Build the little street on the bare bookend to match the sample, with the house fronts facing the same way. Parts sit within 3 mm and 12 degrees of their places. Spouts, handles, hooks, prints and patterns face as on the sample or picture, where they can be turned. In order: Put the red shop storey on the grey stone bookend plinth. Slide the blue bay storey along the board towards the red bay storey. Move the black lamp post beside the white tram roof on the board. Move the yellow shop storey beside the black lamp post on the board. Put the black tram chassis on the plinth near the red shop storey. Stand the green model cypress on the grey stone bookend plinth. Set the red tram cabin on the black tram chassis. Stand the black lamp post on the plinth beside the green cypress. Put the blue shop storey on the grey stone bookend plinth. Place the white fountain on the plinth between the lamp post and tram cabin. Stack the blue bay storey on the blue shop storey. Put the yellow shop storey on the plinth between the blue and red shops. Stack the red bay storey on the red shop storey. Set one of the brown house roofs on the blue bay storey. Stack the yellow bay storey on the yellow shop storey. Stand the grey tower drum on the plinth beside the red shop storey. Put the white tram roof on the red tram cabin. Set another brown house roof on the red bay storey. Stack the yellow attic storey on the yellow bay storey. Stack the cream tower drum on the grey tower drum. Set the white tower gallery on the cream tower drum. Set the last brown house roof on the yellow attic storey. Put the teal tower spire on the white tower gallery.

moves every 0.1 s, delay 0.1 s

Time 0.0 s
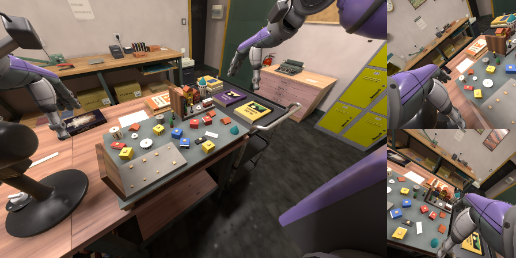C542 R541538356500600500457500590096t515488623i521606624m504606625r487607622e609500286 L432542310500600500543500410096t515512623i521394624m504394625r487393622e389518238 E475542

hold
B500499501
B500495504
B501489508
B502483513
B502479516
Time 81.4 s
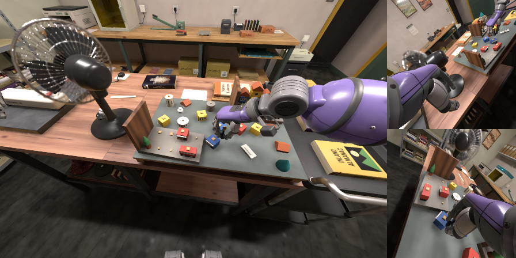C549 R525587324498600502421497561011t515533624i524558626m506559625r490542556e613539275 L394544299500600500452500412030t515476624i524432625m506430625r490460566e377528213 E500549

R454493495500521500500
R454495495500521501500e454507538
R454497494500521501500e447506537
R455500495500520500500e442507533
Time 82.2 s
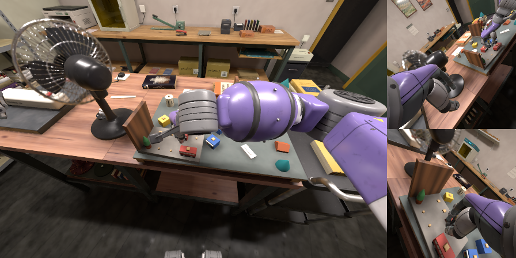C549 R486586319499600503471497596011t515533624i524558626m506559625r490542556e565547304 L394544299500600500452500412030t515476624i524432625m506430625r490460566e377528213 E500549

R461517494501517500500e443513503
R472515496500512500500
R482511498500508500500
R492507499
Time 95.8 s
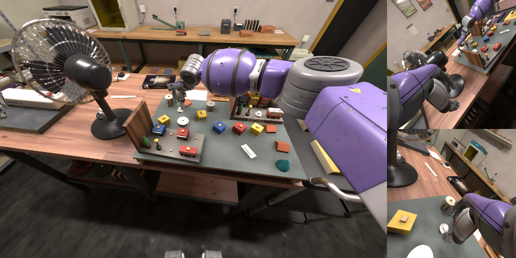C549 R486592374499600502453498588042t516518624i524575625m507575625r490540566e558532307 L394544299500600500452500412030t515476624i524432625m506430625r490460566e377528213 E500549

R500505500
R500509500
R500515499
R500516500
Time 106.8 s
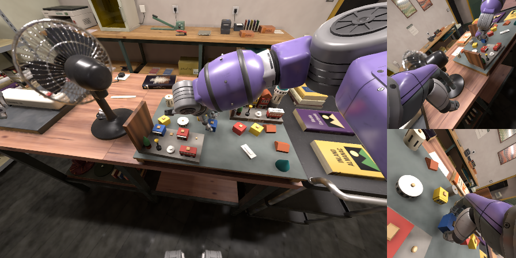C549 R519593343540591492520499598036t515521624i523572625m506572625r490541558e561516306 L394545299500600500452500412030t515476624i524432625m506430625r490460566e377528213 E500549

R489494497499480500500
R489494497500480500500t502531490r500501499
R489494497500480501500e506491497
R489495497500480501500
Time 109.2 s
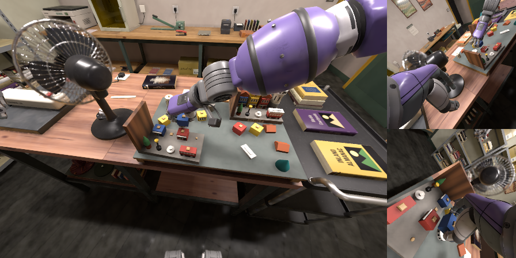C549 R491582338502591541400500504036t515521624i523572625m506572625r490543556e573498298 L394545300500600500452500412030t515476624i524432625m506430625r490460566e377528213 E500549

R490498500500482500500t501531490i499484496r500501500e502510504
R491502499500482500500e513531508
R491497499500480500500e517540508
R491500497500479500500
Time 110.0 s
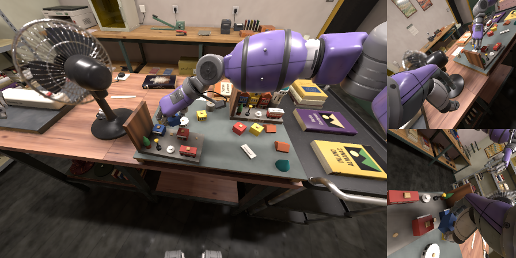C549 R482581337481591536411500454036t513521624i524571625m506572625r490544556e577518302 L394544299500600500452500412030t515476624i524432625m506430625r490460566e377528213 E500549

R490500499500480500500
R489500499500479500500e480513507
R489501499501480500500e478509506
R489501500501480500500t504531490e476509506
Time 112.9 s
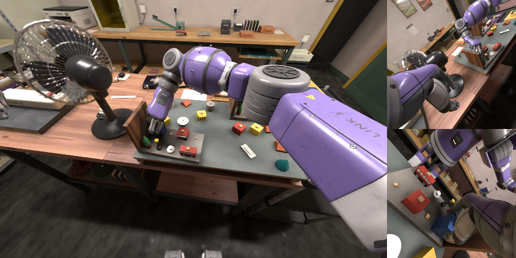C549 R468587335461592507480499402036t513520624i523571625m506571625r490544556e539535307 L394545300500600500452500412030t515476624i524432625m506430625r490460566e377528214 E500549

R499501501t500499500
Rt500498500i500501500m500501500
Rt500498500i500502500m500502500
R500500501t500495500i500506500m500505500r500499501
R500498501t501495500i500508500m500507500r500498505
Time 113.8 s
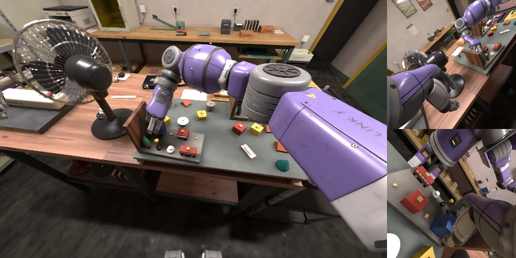C549 R468586335462592507480499402052t514513624i524580625m506580625r490542561e539534307 L394545300500600500452500412030t515476624i524432625m506430625r490460566e377528213 E500549

R506486500500501500500i500499500m500499500r500499503
R513488501500502499500
R526491502499505497500e527491503
R536494502499507496500e537491502
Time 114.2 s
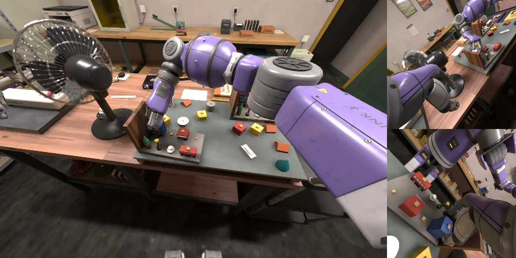C549 R471580335462592508479500402050t515515624i524580625m506580625r490540566e543532308 L394545300500600500452500412030t515476624i524432625m506430625r490460566e377528213 E500549

R545498502498508495500e543494499
R550501503498508494500e543496497
R552505503498509494500e542498495
R551506503497509494500e540499492
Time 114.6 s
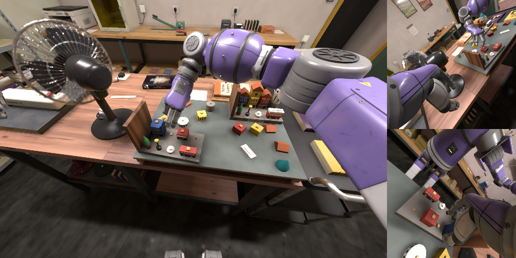C549 R491579336471595510467500406050t515515624i524580625m506580625r490540566e564528307 L394544299500600500452500412030t515476624i524432625m506430625r490460566e377528213 E500549

R551506503497509494500e536499491
R552510503497509494500e535501490
R551509504498509495500e532501489
R551510504497509495500e530501487
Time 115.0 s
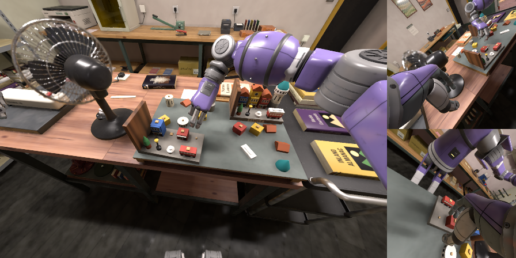C549 R510581337479597510456500410050t515515624i524580625m506580625r490540566e576528304 L394544299500600500452500412030t515476624i524432625m506430625r490460566e377528213 E500549

R551510503497509494500e527501488
R550510503496509494500e524502488
R551508504496509495500e522501488
R552508504497509495500e520500488
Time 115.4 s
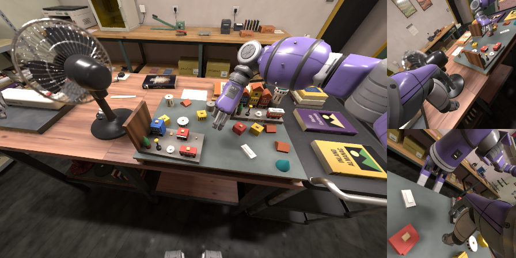C549 R531585339488599508445500417050t515515624i524580625m506580625r490540566e587529298 L394544299500600500452500412030t515476624i524432625m506430625r490460566e377528213 E500549

R552508504497509495500e517501489
R551507504496509495500e514502490
R548506503496508495500e510502494
R543506503496507495500e507502495
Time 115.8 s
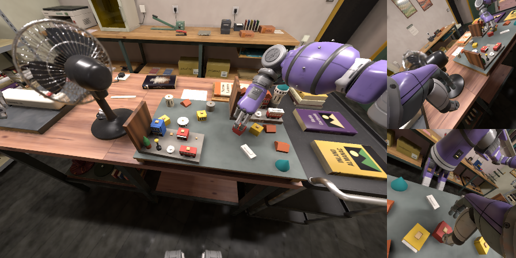C549 R555589341496600503433499426050t515515624i524580625m506580625r490540566e596530293 L394545299500600500452500412030t515476624i524432625m506430625r490460566e377528213 E500549

R531503502498505497500
R520504501498504498500
R509502501
R503501501
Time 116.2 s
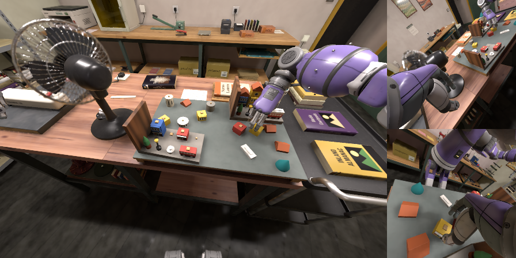C549 R566590341499600500428500430050t515515624i524580625m506580625r490540566e597530292 L394544299500600500452500412030t515476624i524432625m506430625r490460566e377528213 E500549

hold
hold
R500504500
R499509500501500499500
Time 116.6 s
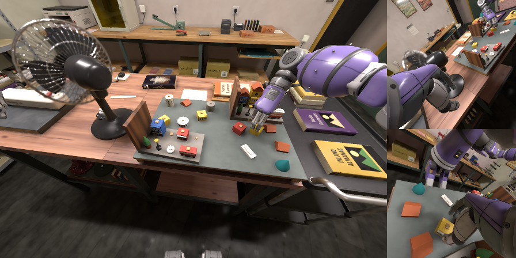C549 R567591341500600500428500431050t515515624i524580625m506580625r490540566e597531292 L394544299500600500452500412030t515476624i524432625m506430625r490460566e377528213 E500549

R499515500
R500518500
R500517500
R500512500t500502500i500498500m500498500
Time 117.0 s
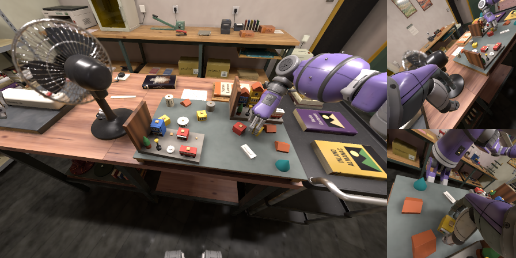C549 R567597341501600500428501431050t515515624i524580625m506580625r490540566e597533292 L394544299500600500452500412030t515476624i524432625m506430625r490460566e377528213 E500549

R500507500t500504500i500495500m500495500
Rt500504500
Rt500504500i500496500m500495500
Rt500504500i500496500m500496500
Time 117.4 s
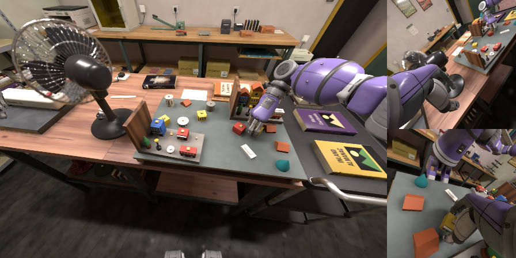C549 R567600341501600501428501431041t515518624i524575625m506575625r490540566e596535293 L394544299500600500452500412030t515476624i524432625m506430625r490460566e377528213 E500549

Ri500496500m500496500
Rt500503500i500496500m500496500
R500497500t500504500i500496500m500496500
R500492500t500499500i500501500m500501500
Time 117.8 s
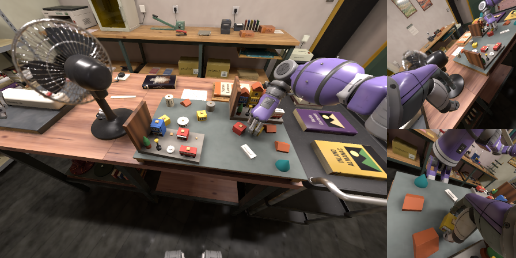C549 R567599341501600501428501431034t515521624i524571625m506571625r490540566e596535293 L394544299500600500452500412030t515476624i524432625m506430625r490460566e377528213 E500549

R500486500t501511498i499496499m500496498r500500499
R499483500500501500500t502523494i499490497m499490496r500500497e503489499
R495482497500504500500t502530490i498485496m499485495
R491481495500508500500r500500497
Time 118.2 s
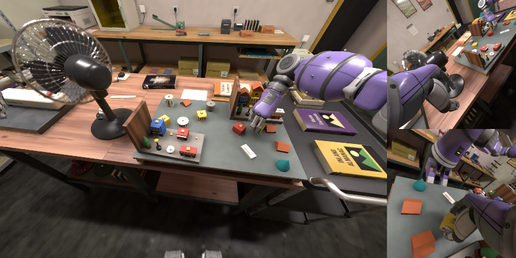C549 R567594341501600501427501431031t516524624i524570625m506570625r490540564e597532292 L394544299500600500452500412030t515476624i524432625m506430625r490460566e377528213 E500549

R485482491500513501500t502528491i498484496m500484495r500500497
R481486488500517501500
R478490487500520500500r500500497
R477492489500520500500
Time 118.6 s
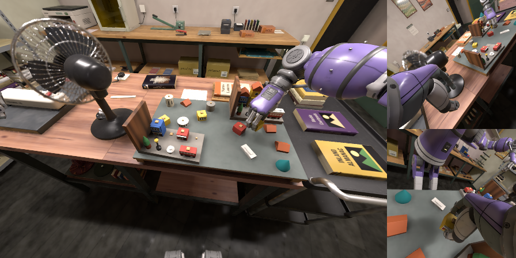C549 R560587337501600501415501447030t515525624i523570625m507570625r490540560e603528287 L394544299500600500452500412030t515476624i524432625m506430625r490460566e377528213 E500549

R477495489499520501500r500501497e513494486
R477496490500520501500
R477498490500520501500
R477500490500520501500r500501499
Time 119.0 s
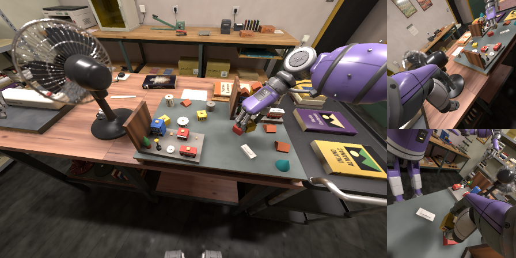C549 R550585332501600501403501477030t515524624i523570625m507570625r490541557e610526280 L394544299500600500452500412030t515476624i524432625m506430625r490460566e377528213 E500549

R477500492500519501500
R477500493500520500500
R477500493500520500500r500501499
R477501493500520501500e502493497
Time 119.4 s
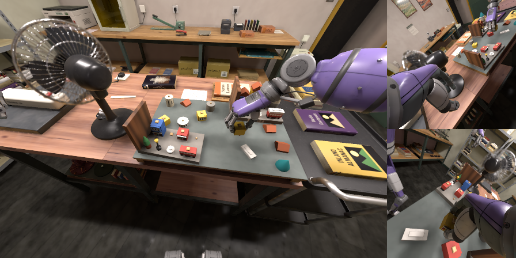C549 R540585329501600500400501505030t515524624i523570625m507570625r490542556e612525277 L394544299500600500452500412030t515476624i524432625m506430625r490460566e377528213 E500549

R477500494500519501500e499489500
R477500495500519501500
R476499496500520500500
R476501496500520500500
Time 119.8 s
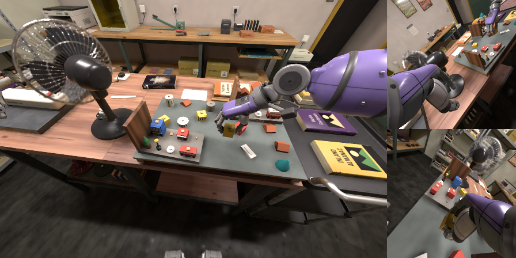C549 R532586327500600500404500528030t515524624i523570625m507570625r490543556e612522277 L394544299500600500452500412030t515476624i524432625m506430625r490460566e377528213 E500549

R476499497500520500500
R476498498500521501500
R477498499500521501500
R477497499500520500500
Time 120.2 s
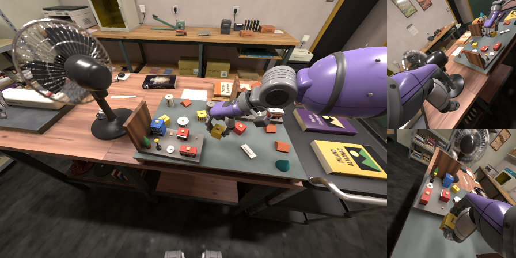C549 R521585326500600500418500557030t515524624i523570625m507570625r490543556e606517283 L394545299500600500452500412030t515476624i524432625m506430625r490460566e377528213 E500549

R476497500500520500500
R475496501500520501500
R476496501500520501500
R477495502500520500500e473496520
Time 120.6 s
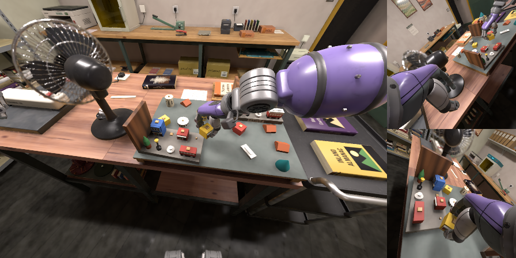C549 R512584326500600500434500575030t515524624i523570625m507570625r490543556e600517288 L394545299500600500452500412030t515476624i524432625m506430625r490460566e377528213 E500549

R476495503500520500500e468495521
R476495503500520500500e467495520
R476496504500520500500
R476496505501520500500
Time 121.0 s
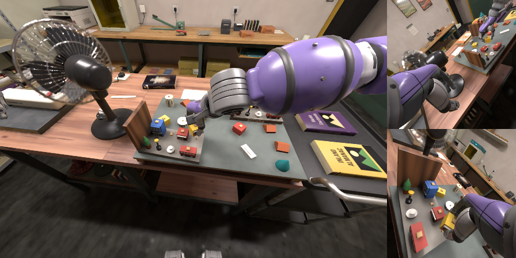C549 R502582327500600500458500591030t515524624i523570625m507570625r490543556e588515297 L394545299500600500452500412030t515476624i524432625m506430625r490460566e377528213 E500549

R475498505501520500500
R476499505500520500500
R475500506500520500500
R475502507500520500500e457501510
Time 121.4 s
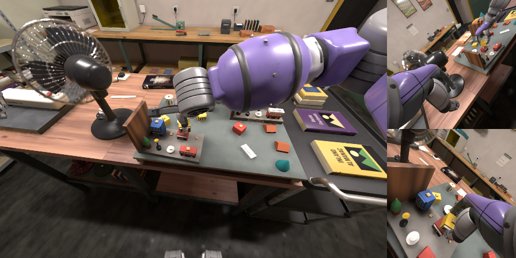C549 R492581329500600500486500599030t515524624i523570625m507570625r490543556e572515303 L394544299500600500452500412030t515476624i524432625m506430625r490460566e377528213 E500549

R475505508500520500500e456503508
R476507509500519500500e458505505
R481511507501515500500
R487513505501511500500
